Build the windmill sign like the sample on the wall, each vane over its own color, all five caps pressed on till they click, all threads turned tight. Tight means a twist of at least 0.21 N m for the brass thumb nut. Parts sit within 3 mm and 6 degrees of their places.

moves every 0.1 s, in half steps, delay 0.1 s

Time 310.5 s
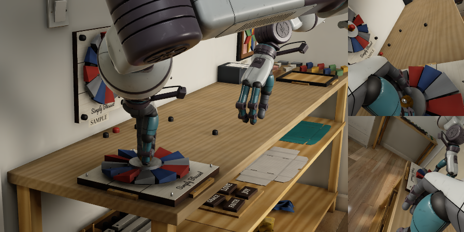C515 R559606628500600500442500418041t522527653i529588655m506589655e651499713 L485620582500600499505499400026t521464654i533417655m509419655e492523451

Lt501488497i500506499m500506498
Lt503477493i499511497m499511496
Lt503469489i498513496m499514494
L500508500501504498500
L499508502501520498500i499511497m500514495
L499508502502538501500
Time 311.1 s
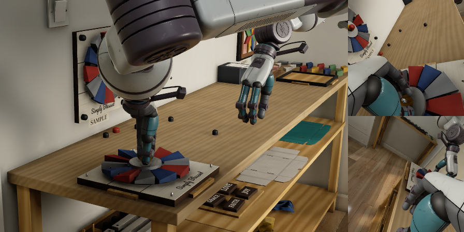C515 R559606628500600500442500418041t522527653i529588655m506589655e651499713 L485620582500600499504499400020t521461653i533421654m508421654e492522451

L499506502502548501500
L500506500500550500500
L502506501501550498500
L502506501501548498500
L502506501501532498500
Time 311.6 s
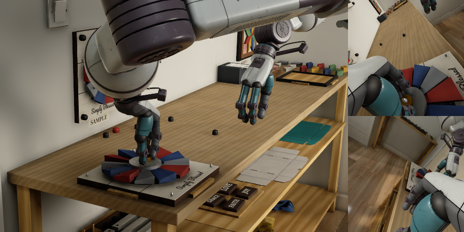C515 R559606629500600500442500418041t522527653i529588655m506589655e651499713 L485620582500600500467499406019t524461653i534421654m509422654e490524455

hold
L504506501500504500500t498472490i498512496
hold
hold
Lt498479493i498509497m499509496
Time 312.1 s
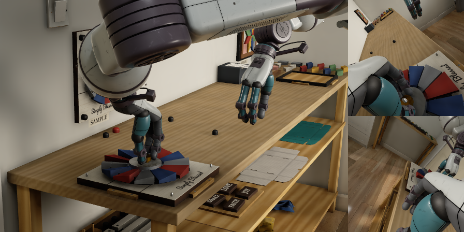C515 R559606628500600500442500418041t522527653i529588655m506589655e651499713 L485620582500600500455500411019t524461653i534421654m509423654e489525457

Lt499493498i499503499m500503499
Lt501500500i500499500m501500500
Lt500501500m501499500
Li500499500m500499500
Lt500501500i500499500m500499500
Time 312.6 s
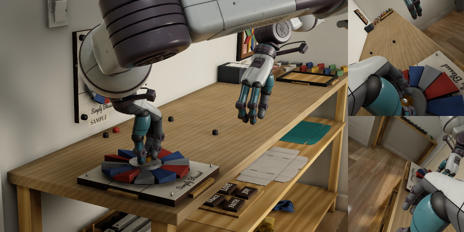C515 R559606629500600500442500418041t522527653i529588655m506589655e651499713 L485620582500600500454500411023t524463653i534419654m509421655e489525457

Lt500502500i500497500m500497500
Lt500508500i500493500m500491500
Lt499510500i500493500m500490500
Lt498510501i500494501m500491500
Lt497508501i500495501m500494500
Lt497506500
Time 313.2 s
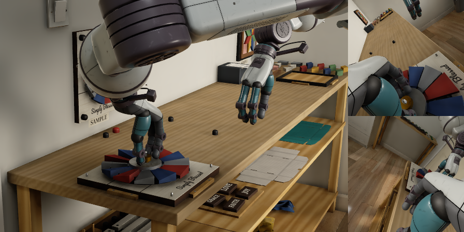C515 R559606629500600500442500418041t522527653i529588655m506589655e651499713 L485620582500600500454500411038t523470653i534413654m509412654e489525457

L498506499500496500500i500496500m500502500
L498500499500476500500t499500500i500501500
L498496499500452500500t501495500m500501500
L500494500500440500500t502487498i499505499m500502499
L501494498502440501500t502481496i499508498m500506498
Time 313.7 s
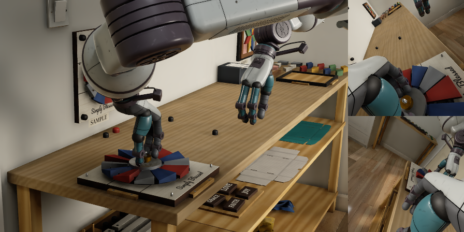C515 R559606629500600500442500418041t522527653i529588655m506589655e651499713 L485620582500600499469499405042t521473653i534412654m509411654e490524455

L503498500502448501500t500502501i500500501m500501501e516504477
L503508500502468501500t499505501i500498501m500499501
L502514501t499511502i501496501m500498501
L499510502t500505501
hold
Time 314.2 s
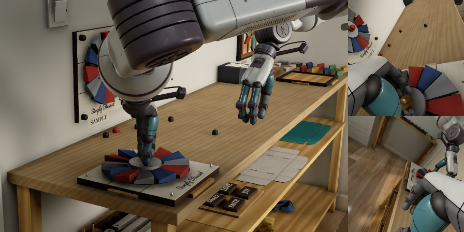C515 R559606628500600500442500418041t522527653i529588655m506589655e651499713 L485620582500600500504500400035t521468653i533415654m509412654e493524450

hold
Lt499503500i500499500
hold
Lt499504500
Lt499501501i500501501m500502501
Lt499498500i500503500m500505500
Li500504500
L498508496t499496500i500506500m500506500
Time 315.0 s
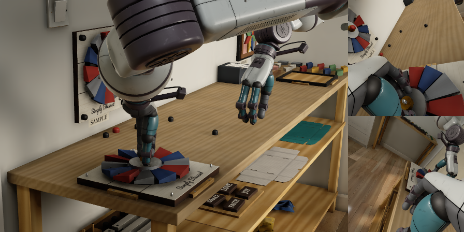C515 R559606629500600500442500418041t522527653i529588655m506589655e651499713 L485620582500600500504500400034t522469653i534415655m509416655e493524450

Lm500505500
L500508497i500505500m500505500
Lt500496500i499506500m500501500
Lt500495500i500506500
Li500500499
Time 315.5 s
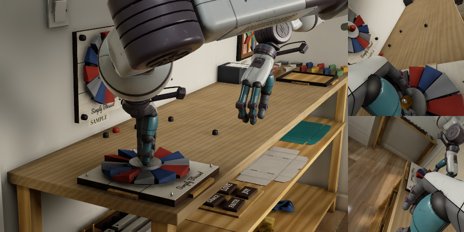C515 R559606629500600500442500418041t522527653i529588655m506589655e651499713 L485620582500600500504500400026t521466653i534421655m509420655e493524450

Lt500495500i500499499
Lt500494499i499506499m500504499
Lt501485495i498512497m499510496
Lt502475491i497517495m499515494
Lt503473491i498516495m499515494
L500508497500504500500
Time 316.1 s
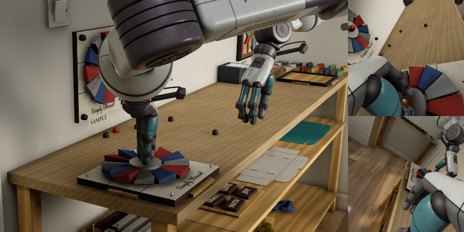C515 R559606629500600500442500418041t522527653i529588655m506589655e651499713 L485620582500600500504500400019t521462653i534424654m509422654e493524450

L500508497500522500500t503473490
L500508497499540502500
L500508497498548499500
L500508497498550499500
L500506497498552499500
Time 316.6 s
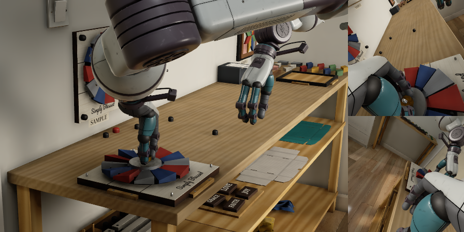C515 R559606629500600500442500418041t522527653i529588655m506589655e651499713 L485620582500600500483500401017t522461653i535424655m508423654e492524452

L501506498500548500500
L500506500498530499500t501476492i497514496m500510496
hold
L502506501497504500500t501477492i497514495m500510496
Lt501476492i496515495m500511496
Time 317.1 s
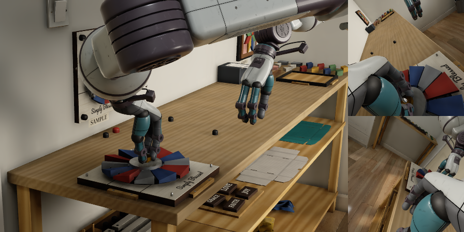C515 R559606628500600500442500418041t522527653i529588655m506589655e651499713 L485620582500600500455501411009t523456652i535426655m508427653e489527456

Lt502476491i496515495
hold
Lt501482494i498511496m500508497
Lt500495499i500503499m500502499
Lt500501500i500499500m501499500
Lt500501500i500498500m501498500
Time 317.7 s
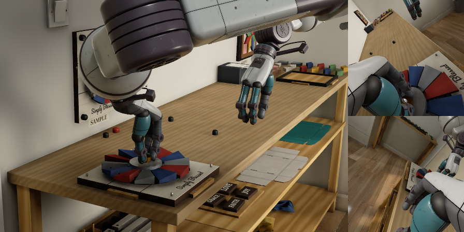C515 R559606628500600500442500418041t522527653i529588655m506589655e651499713 L485620582500600500454500411011t523458653i535427655m507427653e489527457

Lt500501500i499496500m501497500
L501508498t499502500i499496499m501496500
Lt499505500i499494500m501493501
Lt499508500i499492500m501491501
Lt499508500i499492500m501492500
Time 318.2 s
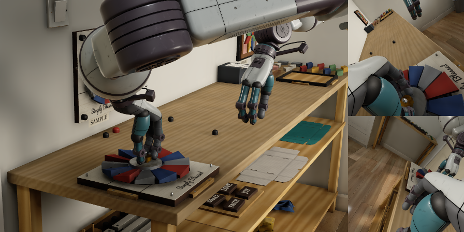C515 R559606629500600500442500418041t522527653i529588655m506589655e651499713 L485620582500600500454500411024t522464653i534420654m508420654e489527457

Lm501495500
hold
hold
L500504500500494500500
L498500499500470500500
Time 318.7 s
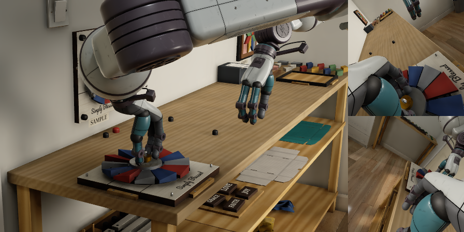C515 R559606629500600500442500418041t522527653i529588655m506589655e651499713 L485620582500600500454500411036t521470653i534414654m509414654e489527457

L500494497500448500500
L500494497502438501500
L500494500502440501500
L502500501502450501500
L502508501502472501500
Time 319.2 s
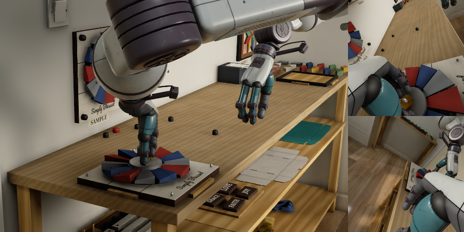C515 R559606628500600500442500418041t522527653i529588655m506589655e651499713 L485619582501600499496499400038t521471653i534413654m509413654e492524451

L499512502
L499508502
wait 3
Lt500498500i500501500m500501500
L500508500t500495500i500504500m500505500
hold
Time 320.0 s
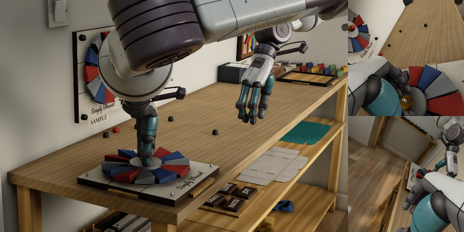C515 R559606629500600500442500418041t522527653i529588655m506589655e651499713 L485620582500600500504500400038t521471653i534413654m509413654e493524450

Li500504500m500505500
Lt500496500i500505500m500505500
Lt500496500m500505500
Lt500496500i500505500m500505500
Lt500495500i500505500m500505500
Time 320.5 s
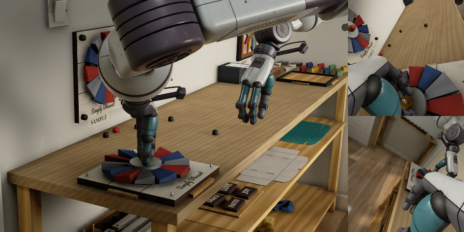C515 R559606629500600500442500418041t522527653i529588655m506589655e651499713 L485620582500600500504500400029t521468653i534417655m509420655e493524450

Lt500495500i500506500m500506500
Lt500495500i500506500m500506500
Lt500494500i500506500m500507499
Li499507500m500507499
Lt500493499i499508499m500507499
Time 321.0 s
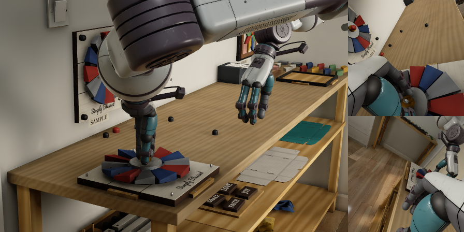C515 R559606629500600500442500418041t522527653i529588655m506589655e651499713 L484620582500600500505500400020t521464654i535423655m509426655e493524450

Lt500493499m500506499
Lt500497499m501501499
Lt501486496i498510497m500505497
Lt503475492i496515495m500510495
Lt504468488i496519493m499513493
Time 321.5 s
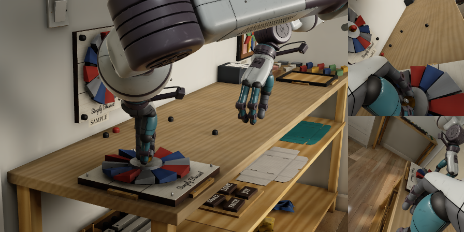C515 R559606629500600500442500418041t522527653i529588655m506589655e651499713 L484619582500600501505501400011t520460653i535426656m508432654e493524450

L507510498498504499500t506471489
L508510499498520499500t507475491
L510512500498534499500t508478492
L509512502498530499500m500503499
hold
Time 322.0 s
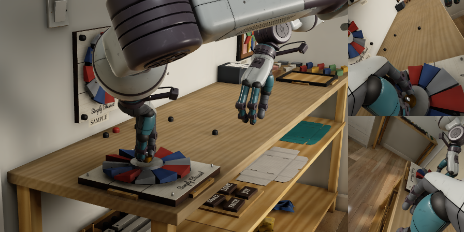C515 R559606628500600500442500418041t522527653i529588655m506589655e651499713 L484619582499600500491500400000t516452650i537424656m507442649e492524451

hold
hold
Lt504488497i496511497
Lt500499500i500501500m500501500
Lt500500499i500501500m500499500
Lt500499499i500501499
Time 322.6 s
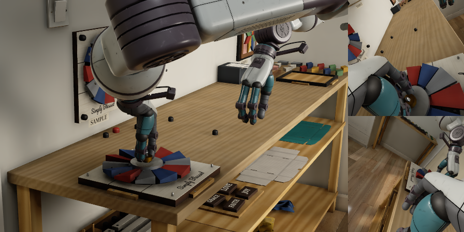C515 R559606628500600500442500418041t522527653i529588655m506589655e651499713 L484619582499600500488500401003t517455652i537421657m507442649e492524451

Lt501499499i499499499m500495501
Lt501501500i498499499m500491502
Lt502505501i497498499m501484504
Lt503509501i497497498m501481504
Lt503511501i498495498m502482503
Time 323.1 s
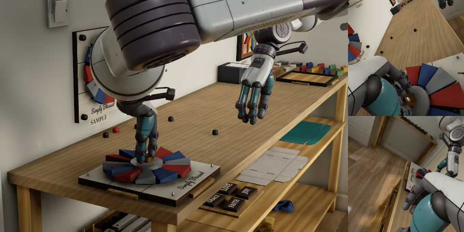C515 R559606628500600500442500418041t522527653i529588655m506589655e651499713 L484620582499600501487501401014t517460652i537419656m507434651e492525452

Lt503510501i498494499m501485502
hold
Lm500496501
L500506497
Li500499501
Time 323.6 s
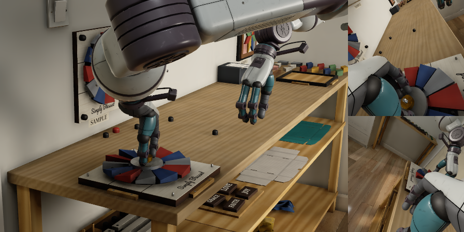C515 R559606629500600500442500418041t522527653i529588655m506589655e651499713 L485620582500600500487500401037t520470653i534414654m509413654e492525452

hold
Lt501500500
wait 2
L500500497500482500500
L500496497500466500500
L498502499500470500500
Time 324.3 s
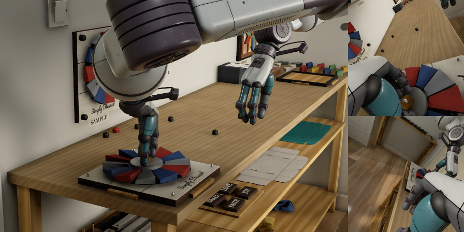C515 R559606629500600500442500418041t522527653i529588655m506589655e651499713 L485620582500600500495500400039t521472653i534412655m509413655e492525451

L500508500
L502510501
hold
hold
hold
L504508498
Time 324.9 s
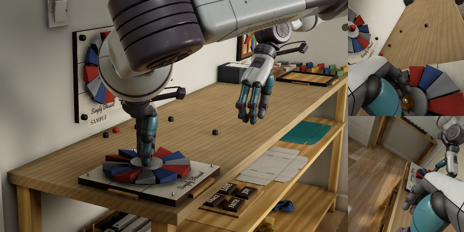C515 R559606629500600500442500418041t522527653i529588655m506589655e651499713 L485620582500600500505500400039t521472653i534413655m509413655e493525450

L507508498t500499500i500502500m500502500
Lt500496500i500506500m500505500
L505508496
Li500506500m500505500
L502508497t500496500i500507499m500505500
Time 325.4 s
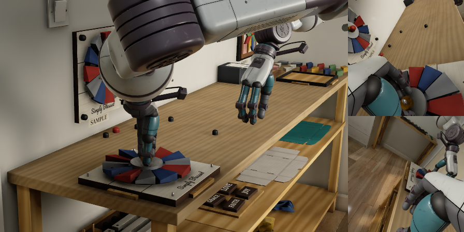C515 R559606629500600500442500418041t522527653i529588655m506589655e651499713 L486620582500600501505501400033t521470653i534416655m509417655e493525450

Lt500496500i500507499m500505500
Lt500496500i500507499m500505500
Lt500496500i500505500m500506500
Lt500495500i500504500
Lt500495500i500505500m501507499
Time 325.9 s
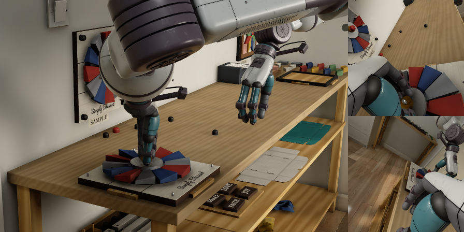C515 R559606629500600500442500418041t522527653i529588655m506589655e651499713 L486620583500600500505500400024t521467653i534423655m508422655e493525450

Lt500494500i500506500m501507499
Lt500494500i499506500m500507499
Lt500494500i499502499m500502499
Lt500493500
Lt500492499i499502499
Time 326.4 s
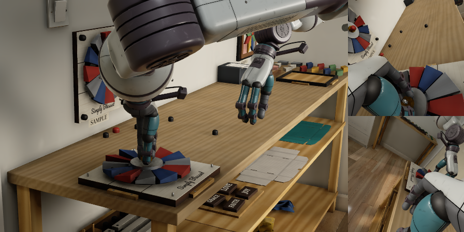C515 R559606629500600500442500418041t522527653i529588655m506589655e651499713 L486619582500600501505501400016t521462654i534426655m509426655e493525450

Lt500493498i499505499m500504499
Lt502483494i498510497m500510496
Lt503473490i497515495m499515494
Lt503470489i496516494m499515493
hold
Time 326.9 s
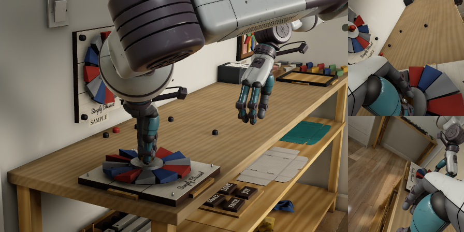C515 R559606629500600500442500418041t522527653i529588655m506589655e651499713 L486620582500600500505500400009t522457653i535428655m508428654e493525450

hold
Lm501513494
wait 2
L501508498497514500500
L501508498497534500500
L501508498498546499500
L501508498498550499500
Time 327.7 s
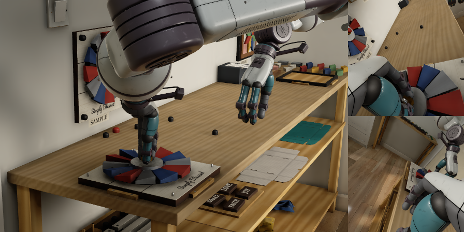C515 R559606629500600500442500418041t522527653i529588655m506589655e651499713 L486620582499600500495500400009t522457653i534427655m508428654e492525451

L501508498500552500500
L501508498500552500500
L503508500500538497500i497517494m500513494
L504508498498520499500
Lt500471488
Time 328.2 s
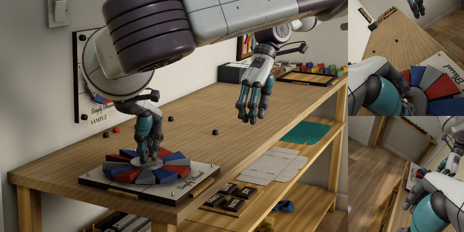C515 R559606629500600500442500418041t522527653i529588655m506589655e651499713 L485620582500600501457501410009t525458653i534427655m508430654e490527456

hold
L507508498501502498500
Lt495501500i498504499m500500501
L508508496t495498500i498507499m500504500
Lt495499500i498506499m501502500
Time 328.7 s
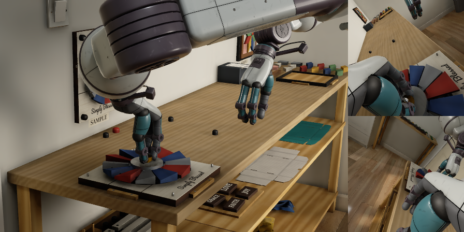C515 R559606629500600500442500418041t522527653i529588655m506589655e651499713 L485620582501600498455498411009t526457653i535425655m508430654e489528457

Lt498487497i498508498m500506497
Lt501475492i497513495m500512494
Lt503467488i497517494m499516492
Li497516494
hold
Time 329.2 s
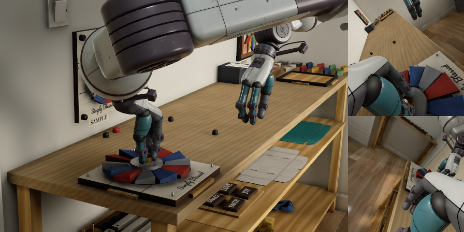C515 R559606629500600500442500418041t522527653i529588655m506589655e651499713 L485620582500600500455500411009t523459654i535428655m508430655e490527456

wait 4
Lt500469488
hold
Lt499477491i496511495m500509494
Lt498495497i498498499m501495498
Lt497511500i500489500m501488500
Lt497514500i500488500m501487500
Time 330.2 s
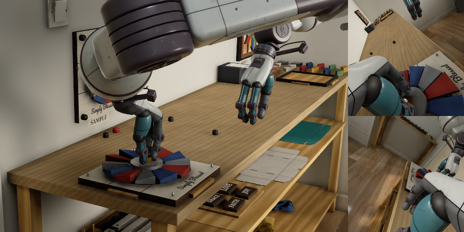C515 R559606629500600500442500418041t522527653i529588655m506589655e651499713 L485620582500600500455500411012t524458653i534425655m508427654e490527456

Lt498513501i499489500m502486501
Lt499507500m501492500
hold
Lt500502500
hold
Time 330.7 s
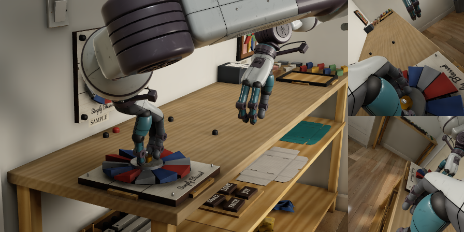C515 R559606629500600500442500418041t522527653i529588655m506589655e651499713 L486620582500600500454500411037t521471653i533414654m509412654e490527456

Li500499500
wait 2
L500502500500478500500
L500500500500454500500
L500496500502442501500
L500488500502448501500
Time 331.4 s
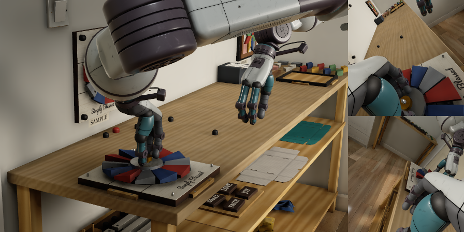C515 R559606629500600500442500418041t522527653i529588655m506589655e651499713 L486620582501600499473499404038t521471653i534413654m509412654e491526454

L499474502502470501500
L497468500t500499500i500501500m500502500
L497478500t500496500i500504500m500504500
L500492500500500500500
Lt500496500i500504500m500504500
